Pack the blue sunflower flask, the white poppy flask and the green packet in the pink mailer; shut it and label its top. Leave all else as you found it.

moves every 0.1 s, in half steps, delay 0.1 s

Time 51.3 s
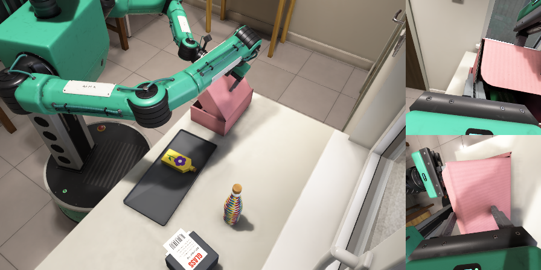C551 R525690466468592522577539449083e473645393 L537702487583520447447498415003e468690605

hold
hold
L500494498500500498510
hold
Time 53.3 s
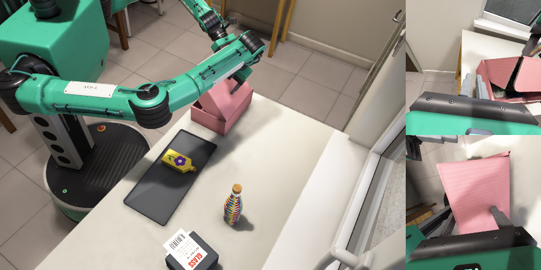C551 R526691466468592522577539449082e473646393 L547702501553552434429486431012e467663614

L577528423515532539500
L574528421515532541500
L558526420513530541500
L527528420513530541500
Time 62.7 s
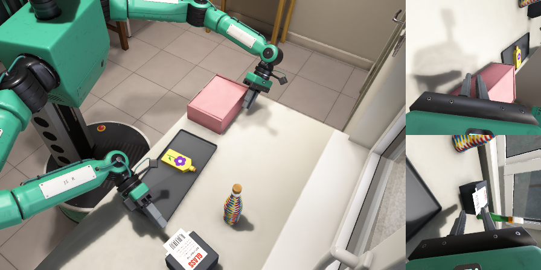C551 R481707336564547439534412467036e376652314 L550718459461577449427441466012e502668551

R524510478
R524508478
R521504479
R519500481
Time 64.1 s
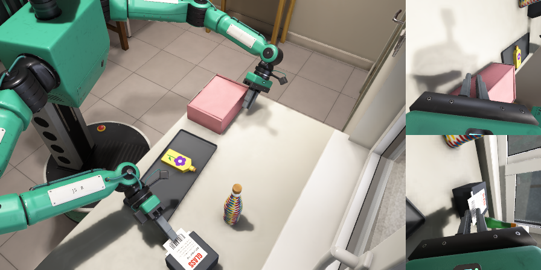C551 R489709328564547439534412467002e380651314 L550718459461577449427441466012e502668551

hold
hold
R496500504
R496480504
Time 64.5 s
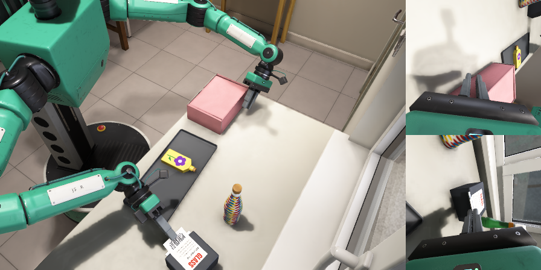C551 R489708328565545439532411468000e380651314 L550718459461577449427441466012e502668551

R494458506
R491432509
R493420516
R498420526
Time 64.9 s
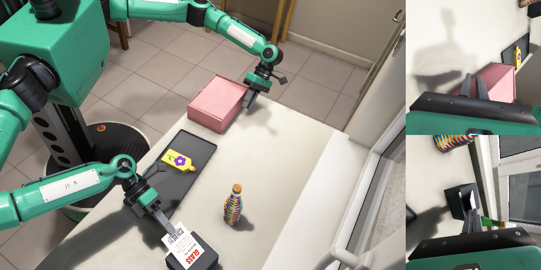C551 R488698329564547440534412467000e376651314 L550718459461577449427441466012e502668551

R507434551500498500500
R516456587498496500500
R524478614498496500500e607464511
R528492624500496500500e631462525
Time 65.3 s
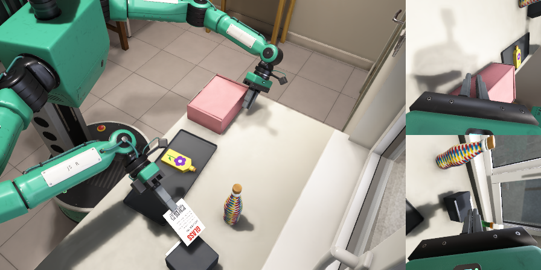C551 R491686346566547441535412469000e388645316 L550718459461577449427441466012e502668551

R528498624500496500500e634468533
R526500624500496500500e635476543
R528498626500496500500e637482553
R528498626500494500500e634482569
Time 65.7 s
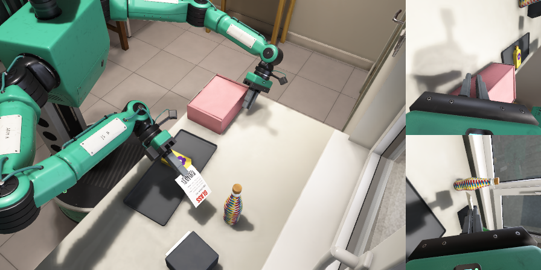C551 R497686369567547443536412469000e410640321 L550718459461577449427441466012e502668551

R528500624
R528500624500496500500
R528500624500494500500e612498594
R528498626500494500500e603472607
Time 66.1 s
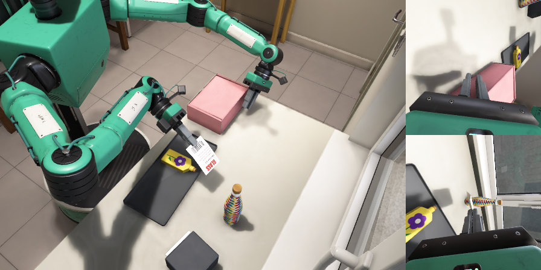C551 R504686399569547445537412471000e443637342 L550718459461577449427441466012e502668551

R528498626500494500500e590434622
R528498624e577420637
R526498622500496498500e561428640
R526498622500494498500e551460632
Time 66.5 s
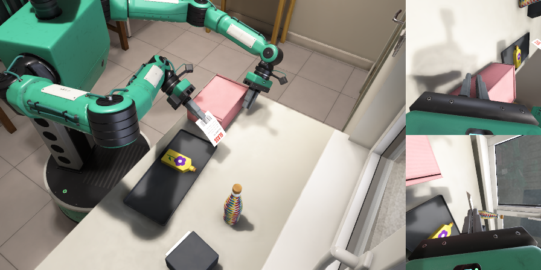C551 R509687423571547447538412472000e457626363 L550718460461577449427441466012e502668551

R528498624502494500500e539466629
R528498622502494500500e532480624
R526498622500494500500e529502612
R524500618e525520602
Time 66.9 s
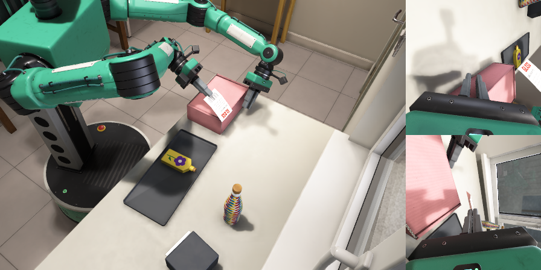C551 R516687453573547450539412474000e468618398 L550718460461577449427441466012e502668551

R521500602500496500500e518522587
R515498577e512520565
R509496547502496498500e505510538
R503498520
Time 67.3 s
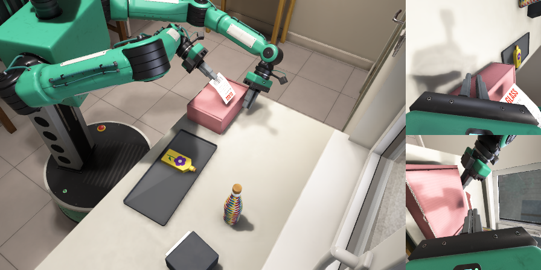C551 R520687471574547451539412474000e470622413 L550718460461577449427441466012e502668551

hold
hold
R498498498
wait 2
R496498496
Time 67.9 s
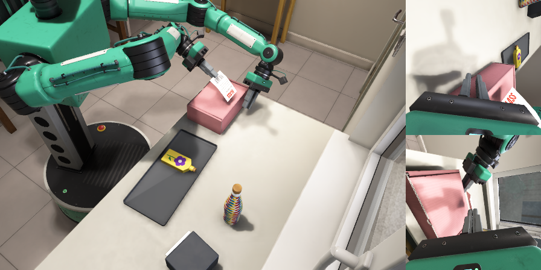C551 R520687471574547452539412474000e470622414 L550718460461577449427441466012e502668551

hold
R498498496
hold
hold
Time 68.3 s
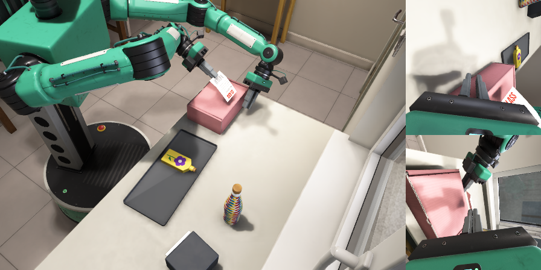C551 R520687471574547452539412474000e470622413 L550718460461577449427441466012e502668551

R498518498
R496540500
R492546503
R488540505
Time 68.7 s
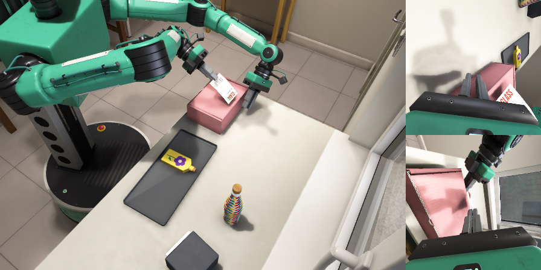C551 R520693471574547452539412474000e472626415 L550718460461577449427441466012e502668551

R483536507
R483534507
R485532507
R488526505e503514514
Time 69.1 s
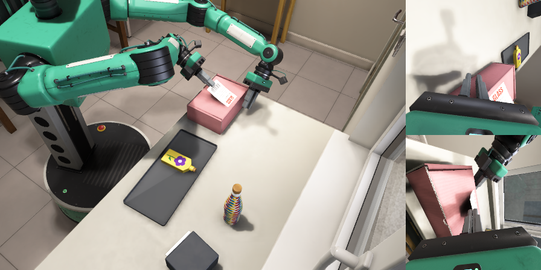C551 R517700472574547452539412474000e473630417 L550718460461577449427441466012e502668551

R492514501
R496504500
hold
hold
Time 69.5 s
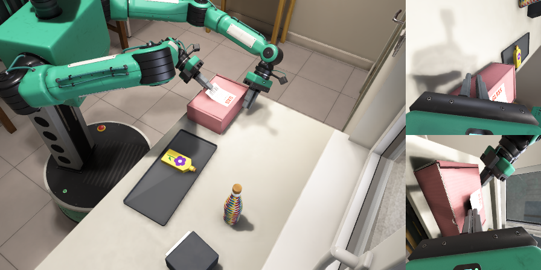C551 R516704473574547452539412474000e473632419 L550718460461577449427441466012e502668551

R496498500500500500514 L498498500500500500504
hold
hold
R498496498
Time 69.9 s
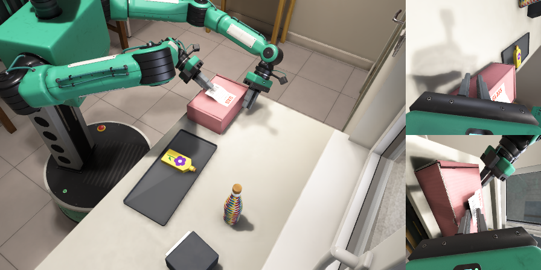C551 R516704473574547452539412474014e473632419 L550718460461577449427440466016e502668551

L498494498502502498500
R492492503 L498476496511506489500
R481488511 L498454496519512479500
R465486520 L494436496526518472500
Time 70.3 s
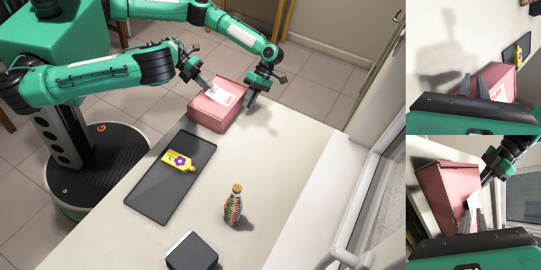C551 R515703474574547452539412474014e473632419 L550716460462579452425444466016e503666550

R454492525e501502510 L486432497532520466500e505420478
R454506527e500512530 L466450502534520464500e501422492
R460524523 L447472508534520464500
R477542514 L435490514534520466500
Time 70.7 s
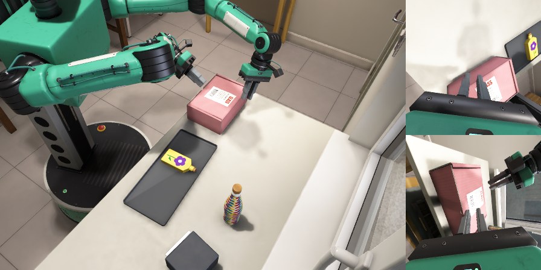C551 R506703479574547452539412474014e473633425 L545704460481596479408475469016e503648549

R494552502 L433498512532520468500
R504548494 L449512507522514477500
R509534493 L470520504511508489500
R504518496 L486526503
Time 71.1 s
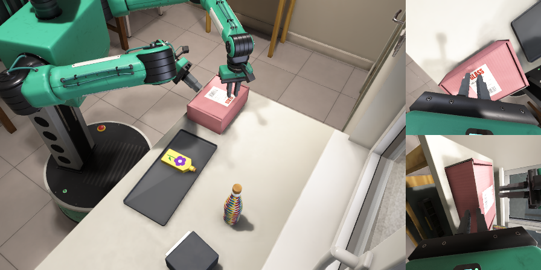C551 R505713480574547452539412474014e474640427 L534705462500600499402499478016e503642550

L494526500502500500500
R498498498 L498516498
hold
R498498498
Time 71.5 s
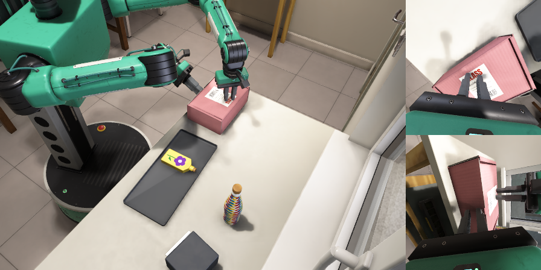C551 R506715480574547452539412474014e474641427 L533709462500600500402500479016e503644550

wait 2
L498500498
L498502498
hold
L496502500
L486504505
L475504512
L469504520
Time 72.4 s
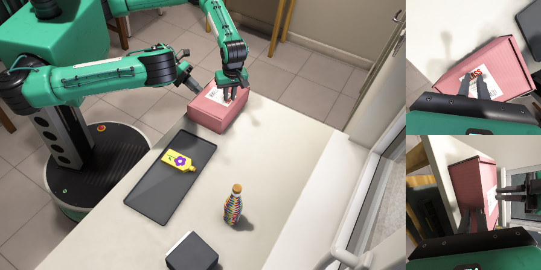C551 R506715480574547452539412474014e474641427 L532709463501600500402501479017e503644552

L469504520
L469504520
L467504520
L467502520
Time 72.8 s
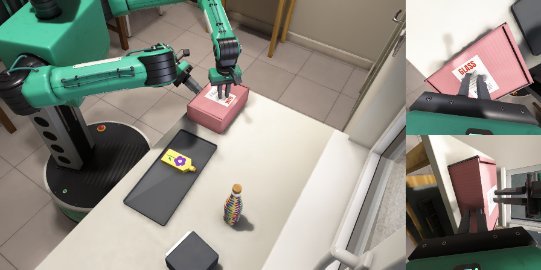C551 R506715480574547452539412474014e474641427 L527709466501600499402501479017e502644556

L469504520
L469504518
L469502518
L469502518
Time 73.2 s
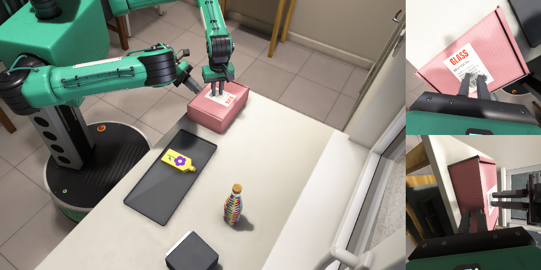C551 R506715480574547452539412474013e474641427 L521709470501600499402501479017e501644561

L473502516
L481502511
hold
hold
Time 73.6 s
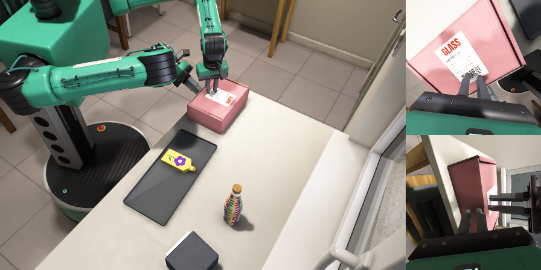C551 R506715480574547452539412474014e474641427 L516709473501600500402501479017e500644565

hold
R482490501 L508482505
R462480505e497488508 L519462509
R453476507e497488508 L526448508
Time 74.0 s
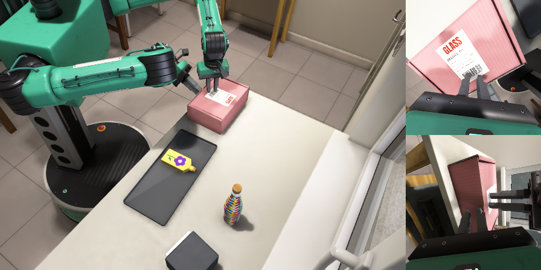C551 R502713480574547452539412474014e474640428 L518706475500600500402500479016e499643565

R457478507e497490508 L522452507
R474488502 L514470503
hold
hold
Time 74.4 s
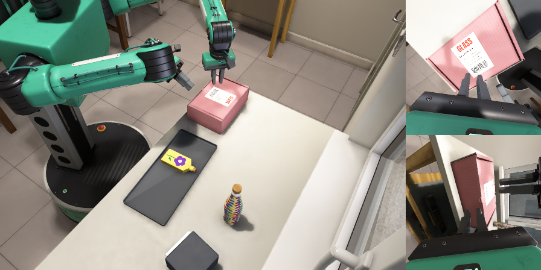C551 R497710481574547452539412474014e473638429 L521700476500600500402500479016e499640566

R498498500
L498498500
hold
hold
hold
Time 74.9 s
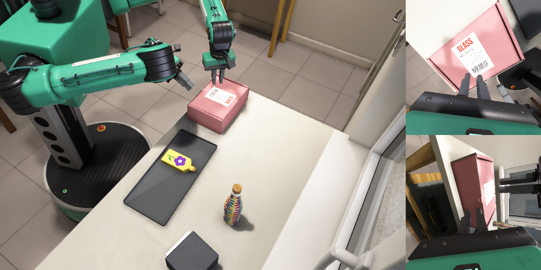C551 R497710481574547452539412474014e473638429 L521700476500600500402500479016e499640566

hold
R485490485502500504540 L509486515500500500540
R474480468505500508540e501478460 L522474536500500500540
R461468449509500513540e494440445 L534458556500500500540
R450460437513500519540e482410437 L543448571500500500540
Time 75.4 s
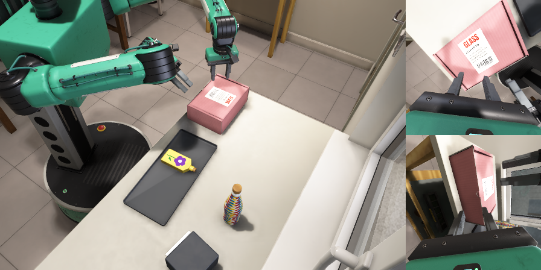C551 R493708477572551454543414472052e473636425 L525697481500600500402500479056e498640569

R443454426513500521540e471396426 L547442577500500500538
R441454424513502521500e468410414 L545446573
R443456424513502521500e469438400 L536456559
R447458430513502521500e471462394 L525468542
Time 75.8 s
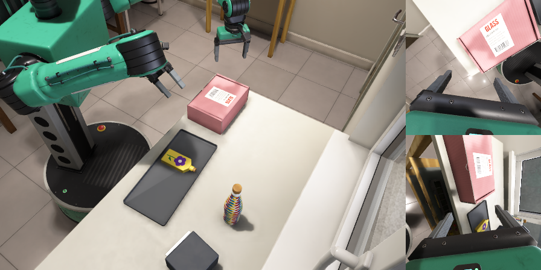C551 R482698462564565459555424465100e468616410 L535685497500600500402499479100e493636579

R458466445511502517500 L513482519
R470476462507500511500
R483488481 L498500500
hold
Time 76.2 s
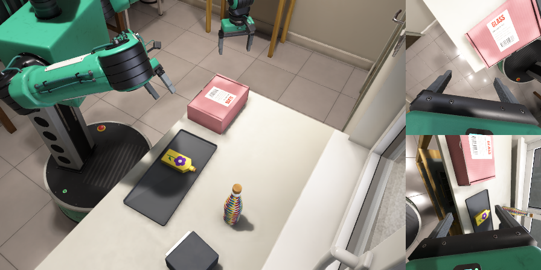C551 R474692451557574464562433460100e463610391 L538682501500600500402500479100e492635581

hold
hold
hold
hold
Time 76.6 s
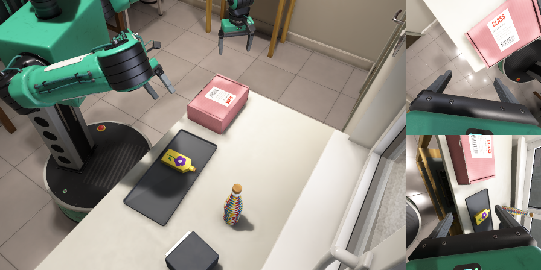C551 R474692451556574464562433460100e462610390 L538683501500600500402500479100e492635581

hold
R498500498 L496496496
hold
hold
R498498498
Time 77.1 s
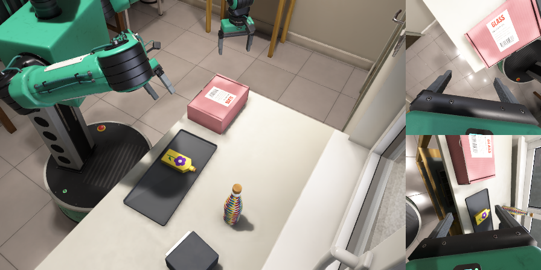C551 R474692451556574464562433460100e462610390 L538682500500600500402500479100e492635581

L498498500
hold
hold
hold
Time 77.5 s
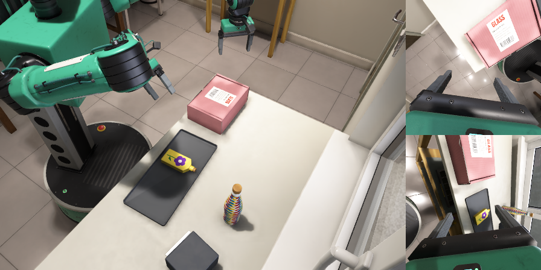C551 R474692451556574464562433460100e462610390 L538682501500600500402500479100e492635581

hold
hold
hold
hold
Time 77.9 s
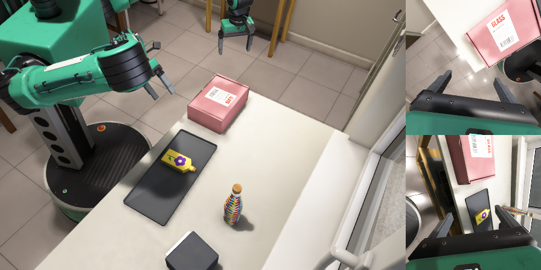C551 R474692451556574464562433460100e462610390 L538682501500600500402500479100e492635581

done
